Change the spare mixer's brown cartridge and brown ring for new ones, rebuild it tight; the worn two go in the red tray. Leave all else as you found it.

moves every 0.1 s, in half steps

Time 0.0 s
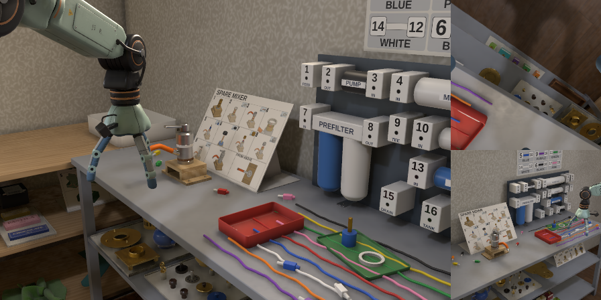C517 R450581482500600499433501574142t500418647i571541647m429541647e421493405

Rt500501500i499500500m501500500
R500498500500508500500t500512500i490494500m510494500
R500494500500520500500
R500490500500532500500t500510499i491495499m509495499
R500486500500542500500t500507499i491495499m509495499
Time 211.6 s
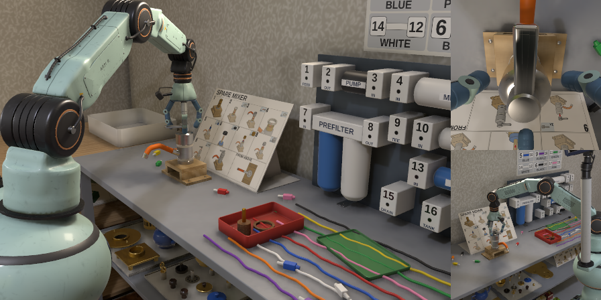C517 R464591627499600499486500599079t500452646i541524646m459524646e440504548

R499452498
R496444496
R492446494
R478444484
R463444474
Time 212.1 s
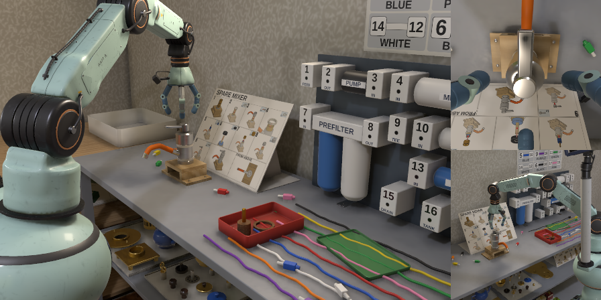C517 R462577626499600500486500599079t500452646i541524646m459524646e438497544

R454454463
R447466458
R432468448
R423468440
R431472446
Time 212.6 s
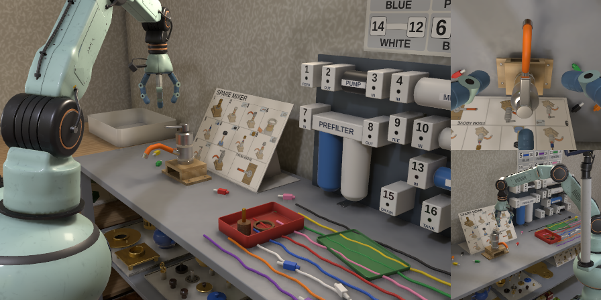C517 R445566613500600500486500599079t500452646i541524646m459524646e430480530

R451480463
R476490481
hold
R500500500
hold
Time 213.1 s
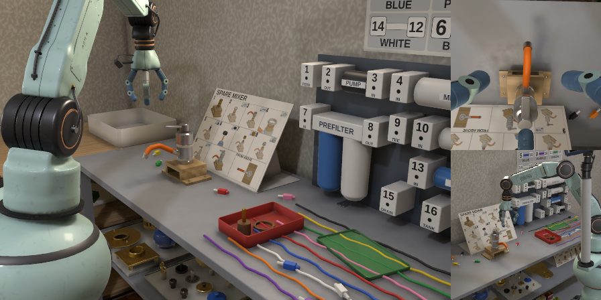C517 R439564607500600500486500599079t500452646i541524646m459524646e427476525

hold
hold
hold
hold
hold
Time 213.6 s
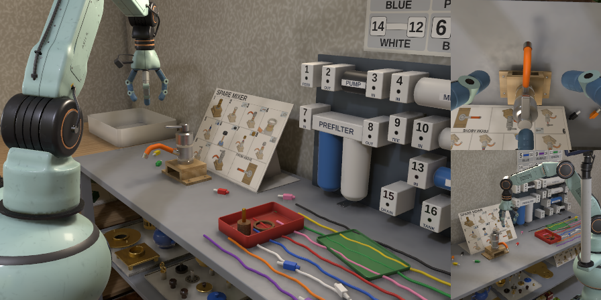C517 R439564607499600499486500599079t500452646i541524646m459524646e427476525

hold
hold
hold
hold
hold
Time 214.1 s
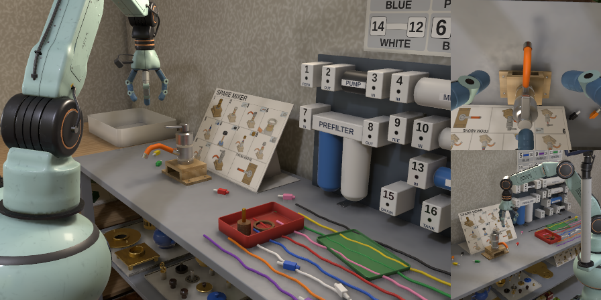C517 R439564607499600499486500599079t500452646i541524646m459524646e427476525

done
